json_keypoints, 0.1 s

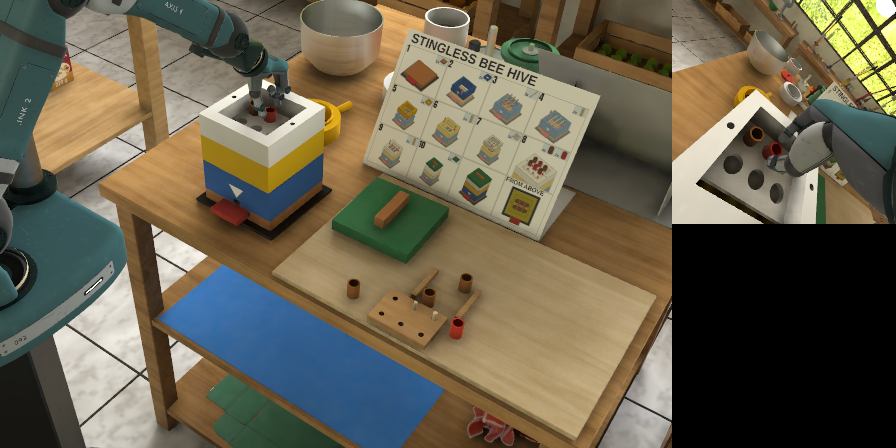R 84 620 211, 1 3 -100, 5 100 3, 15, tips 15 26 125, 15 68 126, 6 43 74. Base. Camera 904 -393 1053, -41 63 -66, 82 57 4
{"arm": {"points": [82.7, 616.3, 331.3, 82.7, 602.9, 210.8, 84.6, 637.7, 212.0], "thumb": [15.0, 25.9, 124.5], "index": [15.4, 68.1, 125.6], "middle": [6.1, 43.4, 74.0]}, "base": [0.0, 0.0, 0.000]}

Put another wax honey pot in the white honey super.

{"arm": {"points": [83.5, 616.2, 347.1, 83.4, 600.0, 226.5, 85.6, 640.1, 227.8], "thumb": [15.0, 19.9, 124.5], "index": [15.4, 74.1, 125.6], "middle": [6.0, 43.7, 74.2]}}
